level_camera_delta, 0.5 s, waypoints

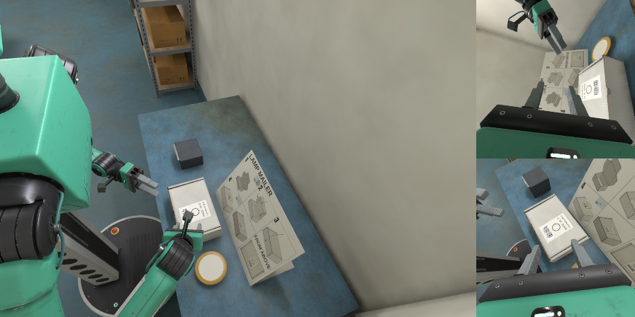R -102 813 303, 1 73 68, 100 1 -2, 60. L -235 801 432, 91 9 -40, -12 99 -5, 45. Base. Camera 1039, 6 81 59, 100 -8 0

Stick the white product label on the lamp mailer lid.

R502499498500500500500 L500500500 B500500500
